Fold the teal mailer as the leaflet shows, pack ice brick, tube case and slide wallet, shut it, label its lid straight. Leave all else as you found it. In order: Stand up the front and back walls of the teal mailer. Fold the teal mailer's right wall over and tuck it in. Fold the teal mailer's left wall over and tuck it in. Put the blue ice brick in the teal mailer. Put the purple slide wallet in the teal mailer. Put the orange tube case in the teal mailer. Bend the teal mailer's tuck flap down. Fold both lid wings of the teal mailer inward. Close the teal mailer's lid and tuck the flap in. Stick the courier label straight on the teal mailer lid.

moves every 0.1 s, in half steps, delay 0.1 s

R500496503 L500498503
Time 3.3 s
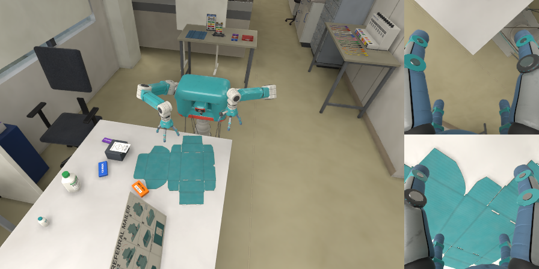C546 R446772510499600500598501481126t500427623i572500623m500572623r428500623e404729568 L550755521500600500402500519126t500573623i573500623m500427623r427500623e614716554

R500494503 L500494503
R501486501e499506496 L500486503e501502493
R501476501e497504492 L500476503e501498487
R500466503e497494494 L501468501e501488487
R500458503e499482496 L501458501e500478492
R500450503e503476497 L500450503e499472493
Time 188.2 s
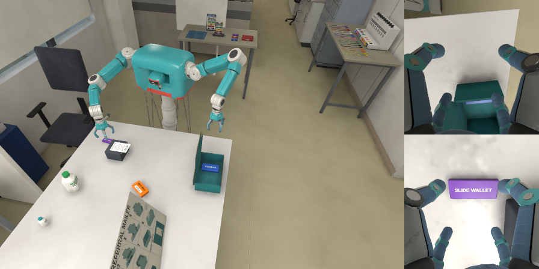C546 R333790523499600500545501411089t500449623i551500623m500551623r450500623e316728592 L527763522500600500588500548091t500552623i552500623m500448623r448500623e557666570

L426488519500506500500
L407492497501506499500
L397494487503506500500
L393492488501504501500e530670420
L393490494499504501500e498672409
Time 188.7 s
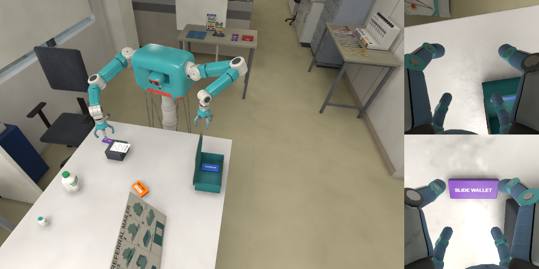C546 R333790523499600500545501411089t500449623i551500623m500551623r450500623e316728592 L504761524500600501590500543091t500552623i552500623m500448623r448500623e560677564

L390490500497506500500e457640399
L390492505499504499500e433606401
L391492507500506500500e416576406
L395492505500506500500
L408492504500504500500
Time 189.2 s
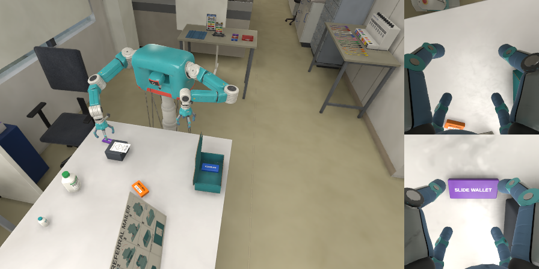C546 R333790523499600500545501411089t500449623i551500623m500551623r450500623e316728592 L475759524500600500592500539091t500552623i552500623m500448623r448500623e548711539

L429494503
L458496500500502500500e456502473
hold
L497496503
hold
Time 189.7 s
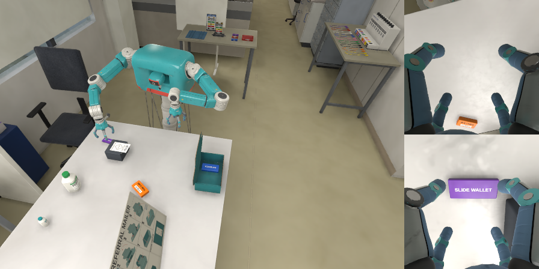C546 R333790523499600500545501411089t500449623i551500623m500551623r450500623e316728592 L461758524501600500593499537091t500552623i552500623m500448623r448500623e532716527

hold
L501498501
R501496501
L501500501
R503496500
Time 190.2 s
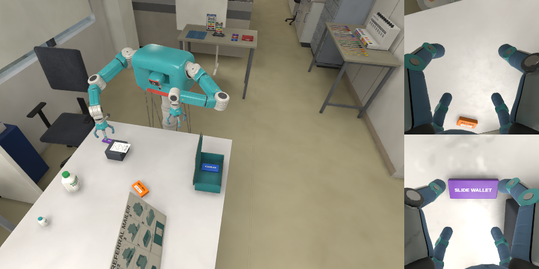C546 R333790523499600500545501411089t500449623i551500623m500551623r450500623e316728592 L461758524501600500593499537091t500552623i552500623m500448623r448500623e533716527

L501498501
R501496501
hold
R500500503t500505500i496500500m500496500r504500500
R501516504i495500500r505500500
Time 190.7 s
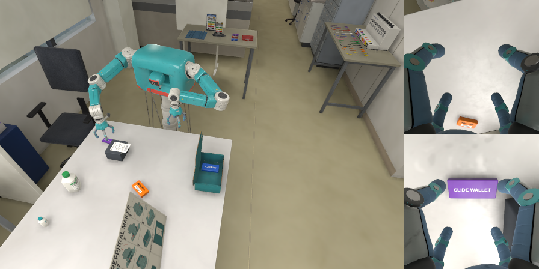C546 R333790523499600500545501411088t500449623i551500623m500551623r450500623e316728592 L461758524501600500593499537091t500552623i552500623m500448623r448500623e533716527

R500536506t500505500i495500500m500496500
R500552506i495500500m500496500r505500500
R500558506t500504500i495500500m500495500r505500500
R501550504t500504500i495500500r505500500
R501538501t500505500i495500500m500495500r505500500
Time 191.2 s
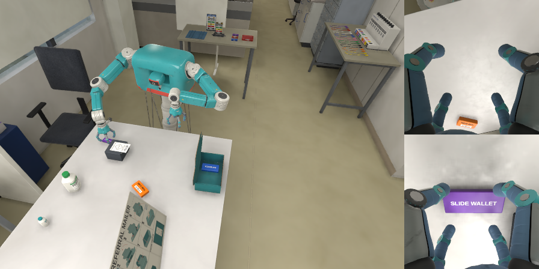C546 R333802524499600501545501411075t500456623i544500623m500545623r457500623e319733593 L461758524501600500593499537091t500552623i552500623m500448623r448500623e533716527

R501522501t500505500i495500500m500495500r505500500
R500508503t500505500i495500500m500495500r505500500
R500500503t500505500i495500500m500495500r505500500
Rt500505500i495500500m500495500r505500500
Rt500506500i495500500m500494500r505500500
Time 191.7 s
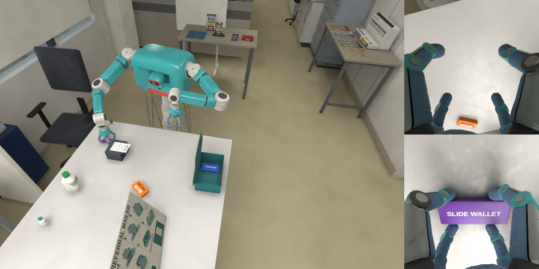C546 R333806524499600500546501411062t500464623i537500623m500538623r463500623e321736593 L461758524501600500593499537091t500552623i552500623m500448623r448500623e533716527

Rt500501500i495500500r501500500
Rt500502499i499500499m500498499r502500499
Rt500508497i490500497m500490497r511500497
Rt500515496i482500494m500481494r520500494
Rt500518494i476500491m500476491r525500491
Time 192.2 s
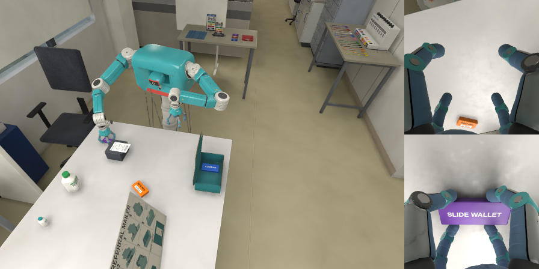C546 R333806524499600500545501411055t500466623i534500623m500535623r466500623e320736593 L461758524501600500593499537091t500552623i552500623m500448623r448500623e533716527

R501494501i477500492m500477492
R501484501
R500470500
R500448500e483472500
R501428501
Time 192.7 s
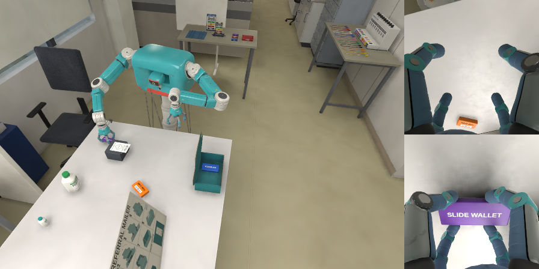C546 R333802524499600500545501411053t500468623i532500622m500534622r467500623e320735593 L461758524501600500593499537091t500552623i552500623m500448623r448500623e533716527

R501414507
R501408516
R501414535500502500500
R504428558500504500500
R504444578500504500500
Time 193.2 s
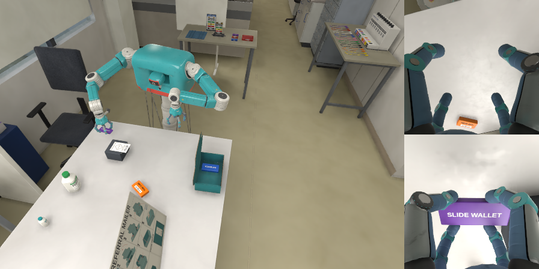C546 R334781529498600500544501410053t500468623i532500622m500534622r467500623e312725595 L461759524501600500593499537091t500552623i552500623m500448623r448500623e533716527

R504454592501504499500
R504456598501504499500
R507456598500504500500e453478566
R507456598500504500500
R507456598501504499500
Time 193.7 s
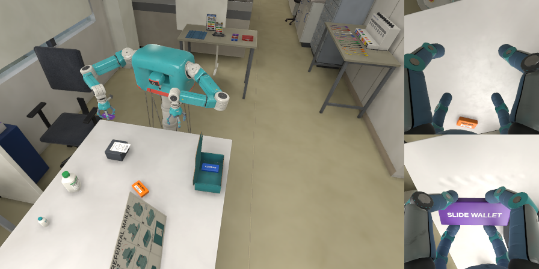C546 R335769553498600499541500409053t500468623i532500622m500534622r467500623e298721612 L461758524501600500593499537091t500552623i552500623m500448623r448500623e533716527

R505458596501504499500
R505462591
R505468571501502499500
R504476550
R503486525 L501498501
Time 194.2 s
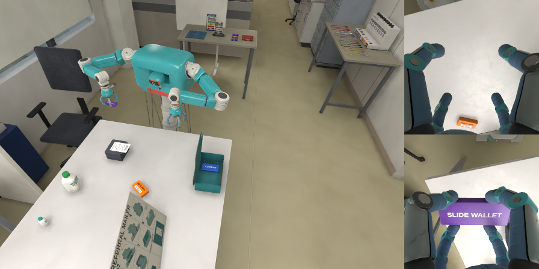C546 R336759575499600499538500408053t500468623i532500622m500534622r467500623e290714628 L461758524501600500593499537091t500552623i552500623m500448623r448500623e533716527

hold
hold
hold
R499498501 L499498501 B500501498
B502501490
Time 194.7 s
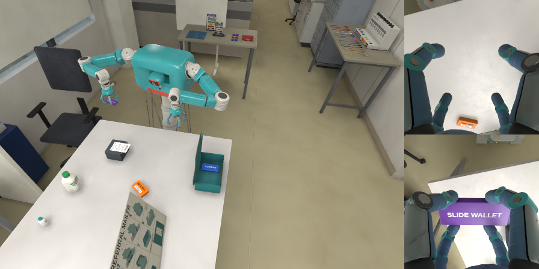C546 R336758577499600500538500408053t500468623i532500622m500534622r467500623e289713631 L461758524501600500593499537091t500552623i552500623m500448623r448500623e533716527

R500498503500502500500i478499493m499478493r523499492 B504501478
B505500465
B506499454
R499498501 L499496501 B508498447
R497498500i478499492m499478493r523499492 L497498500 B510496438
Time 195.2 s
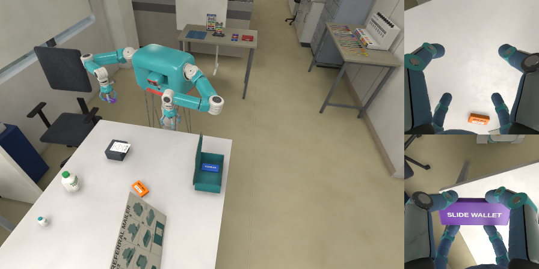C546 R331758585499600500528500404053t500468623i532500623m500534622r467500623e290713641 L450758520501600500596500527091t500552623i552500623m500448623r448500623e523717517

Ri478499492m499478493r523499492 B512495429
Ri478499492m499478493r524499492 B513493426
Ri478499492m499478493r524499492 B514491428
Ri478499492m499478493r523499492 L499498499 B514489431
Ri478499492m498478493r523499492 B514486436
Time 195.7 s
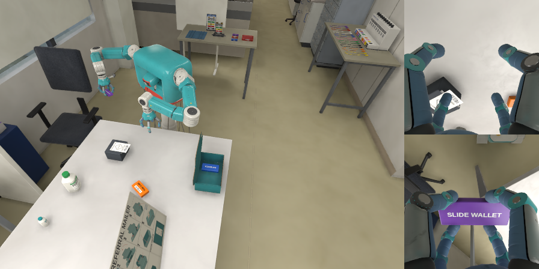C546 R321758609499600500499500400053t500468623i532500623m500534623r467500623e297713673 L416758512501600500600499498091t500552623i552500623m500448623r448500623e487717490

R501498501i478499492m498478493r523499492 B514484441
Ri478499492m498478493r523499492 B514482446
Ri478499492m498478493r523499492 B513480451
Ri478499492m498478493r523499492 B512478456
R500498500i478499492m498478493r523499492 L501498501 B511476464
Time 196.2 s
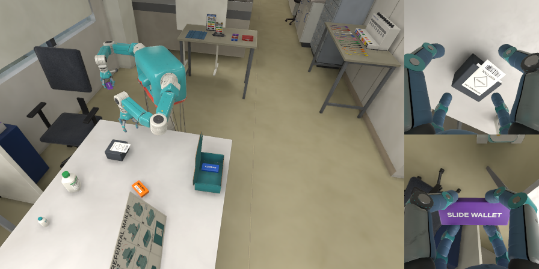C546 R318758633499600500471500404053t500468623i532500623m500534623r467500623e313713702 L382758514501600500596499471091t500552623i552500623m500448623r448500623e443717472

Ri478499492m498478493r523499492 B510474474
Ri478499492m498478493r523499492 B507473484
Ri478499492m498478493r523499492 L501498499 B505471494
Ri478499492m498478493r523499492 B502471500
R504496501i478499492m498478493r523499492
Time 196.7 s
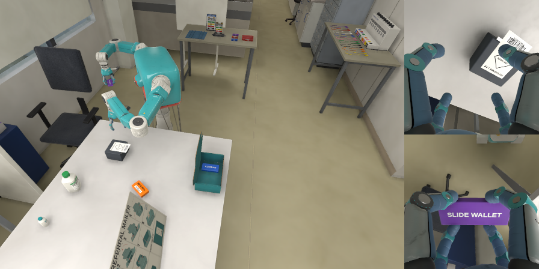C546 R316758643500600501459500409053t500468623i532500623m500534623r467500623e323713714 L365759517501600500591499459091t500552623i552500623m500448623r448500623e418717467

Ri478499492m498478493r523499492
R503496500i478499492m498478493r523499492
Ri478498492m498478493r523498492
Ri478498492m498478493r523498492 L501498501
Ri478498492m498478493r523498492
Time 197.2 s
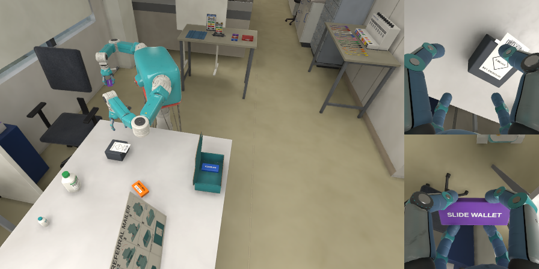C546 R316758642499600500461500408053t500468623i532500623m500534623r467500623e321713713 L367759516501600500592499460091t500552623i552500623m500448623r448500623e419717467

Ri478498492m498478493r523498492
Ri478498492m498478493r523498492
Ri478498492m498478493r523498492
Ri478498492m498478493r523498492
Ri478498492m498478493r523498492 L504500496t500507500i507500500m500493500r493500500 B500500500
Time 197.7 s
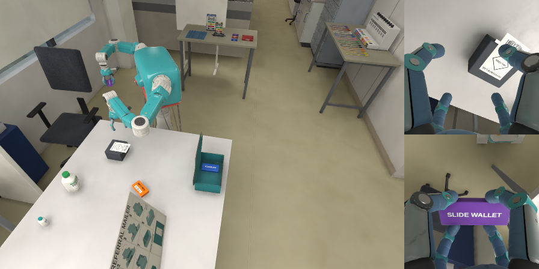C546 R316758642499600500461500408053t500468623i532500623m500534623r467500623e321713713 L367759516501600500592499460091t500552623i552500623m500448623r448500623e419717467

Ri478498492m498478493r523498492 L511504480500498500500t500510500i510500500m500490500r490500500
Ri478498492m498478493r523498492 L520512460500494500500
R504496501i478498492m498478493r523498492 L531516441500492500500
R506496503i478498492m498478493r523498492 L537522427500492500500
R503498503i478498492m498478493r523498492 L539526417500490500500
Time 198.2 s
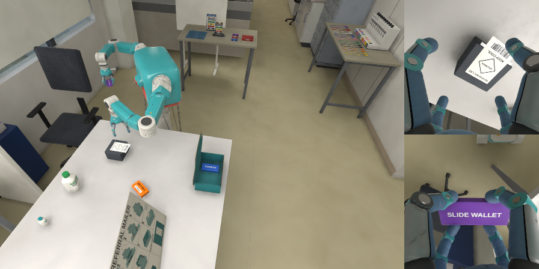C546 R316758641499600500461500408053t500468623i532500623m500534623r467500623e320713712 L372762506501600500594499465110t500562623i562500623m500439623r438500623e429715465

Ri478498492m497478493r523498492 L541526414500488500500
Ri478498492m497478493r523498492 L543526413499488501500
Ri478498492m497478493r523498492 L544526414499490501500
R503496500i478498492m497478493r523498492 L544526414500488500500
R500496497i478498492m497478493r523498492 L543526413500488500500
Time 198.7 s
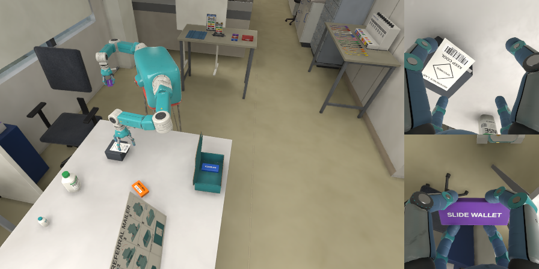C546 R316758642499600500461500408053t500468623i532500623m500534623r467500623e321713713 L383770482500600500597499474110t500562623i562500623m500438623r438500623e450705464

Ri478498492m497478493r523498492 L543526413500488500500
R500498500i478498492m497478493r523498492 L543526413500488500500
Ri478498492m497478493r523498492 L543526413500490500500
Ri478498492m497478493r523498492 L541526414499490501500
Ri478498492m497478493r523498492 L540526412499488501500
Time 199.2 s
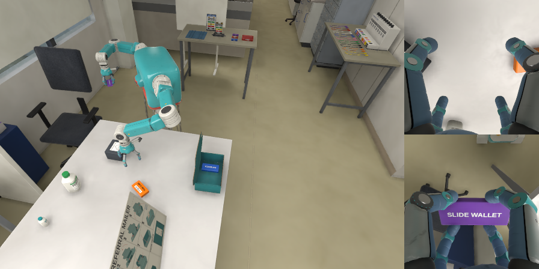C546 R316758642499600500461500408053t500468623i532500623m500534623r467500623e321713713 L394778458501600500599499484110t500562623i562500623m500438623r438500623e460697467

Ri478498492m497478493r523498492 L540528412500488500500
Ri478498492m497478493r523498492 L543528413500490500500
Ri478498492m497478493r523498492 L541528414500490500500
Ri478498492m497478493r523498492 L539524417500490500500
Ri478498492m497478493r524498492 L534522427497490500500
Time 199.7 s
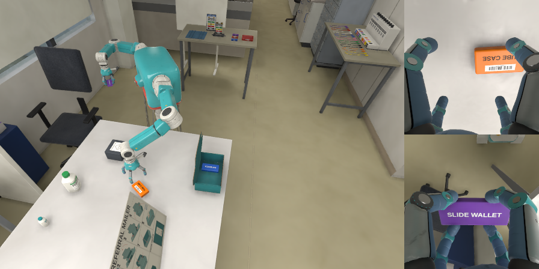C546 R316758642499600500461500408053t500468623i532500623m500534623r467500623e321713713 L405786435500600501600500495110t500562623i562500623m500438623r438500623e462699467

Ri478498492m497478493r524498492 L529516444497492500500
Ri478498492m497478493r524498492 L519510462
Ri478498492m497478493r524498492 L509502483500498500500
Ri478498492m497478493r524498491
Ri478498492m497478493r524498491
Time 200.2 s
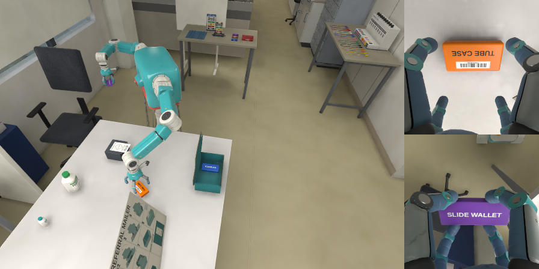C546 R316758641499600500461500408053t500468623i532500623m500534623r467500623e321713713 L411790424500600500600500500110t500562623i562500623m500438623r438500623e461705466

Ri478498492m497478493r524498491
Ri478498492m497478493r524498491
Ri478498492m497478493r524498491
Ri478498492m497478493r524498491
Ri478498492m497478493r524498491 L499498501
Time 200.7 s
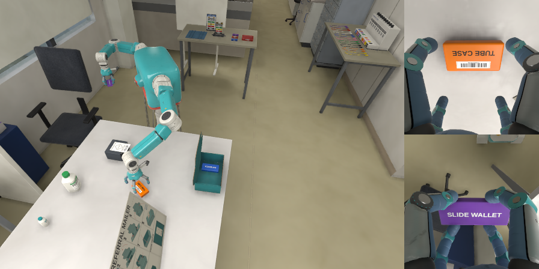C546 R316758642499600500461500408053t500468623i532500623m500534623r467500623e321713713 L411790424500600500600500500110t500562623i562500623m500438623r438500623e461705466

Ri478498492m497478493r524498491
Ri478497492m497478493r524498491
Ri478497492m497478493r524497491
Ri478497492m497478493r524497491 Lt500496500i498500500m500502500r502500500
Ri478497492m497478493r524497491 L503512500t500494500i496500500m500504500r504500500
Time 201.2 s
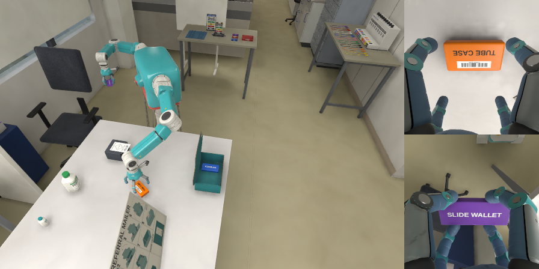C546 R316758642499600500461500408053t500468623i532500623m500534623r467500623e321713713 L410790424500600500600500500110t500562623i562500623m500438623r438500623e461705466

Ri479497492m497478493r524497491 L506530500i496500500m500504500
Ri479497492m497478493r524497491 L507546501i496500500m500504500r504500500
Ri479497492m497478493r524497491 L506556500500498500500i496500500m500504500r504500500
Ri479497492m497478493r524497491 L503552500t500499500i496500500m500504500r504500500
Ri479497492m497478493r524497491 L501540501t500498500i496500500m500504500r504500500
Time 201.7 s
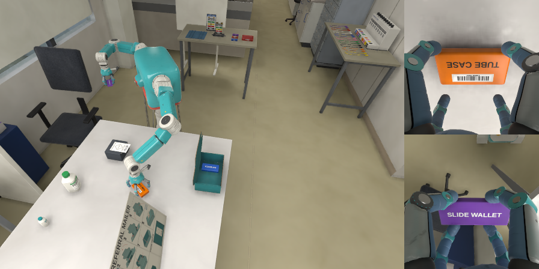C546 R316758642499600500461500408053t500468623i532500623m500534623r467500623e321713713 L411801424501600500600499500099t500556623i556500623m500444623r444500623e460711466

Ri479497492m497479493r524497491 L500524500t500497500i495500500m500505500r504500500
Ri479497492m497479493r524497491 L500510500t500497500m500505500r504500500
Ri479497492m497479493r524497491 Lt500497500i495500500m500505500r505500500
Ri479497492m497479493r524497491 L501498501t500497500i495500500m500505500r505500500
Ri479497492m497479493r524497491 Lt500497500i495500500m500505500r505500500
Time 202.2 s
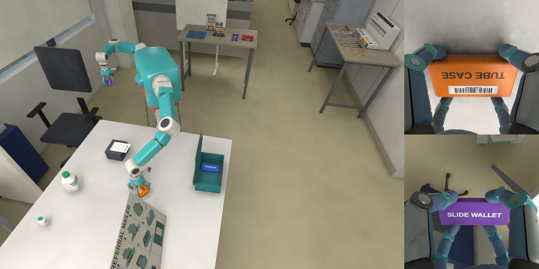C546 R316758642499600500461500408053t500468623i532500623m500534623r467500623e321713713 L411806424501600500600499500088t500552623i550500623m500450623r450500623e459716466

Ri479497492m497479493r524497491 Lt500497500i495500500m500505500r505500500
Ri479497492m497479493r524497491 Lt500497500i501500500m500499500r505500500
Ri479497492m497479493r524497491 Lt500496500i501500500m500499500r500500499
Ri479497492m497479493r524497491 Lt500496500i491500499m500509499r508500499
Ri479497492m497479493r524497491 Lt500490500i480500498m500520498r517500498
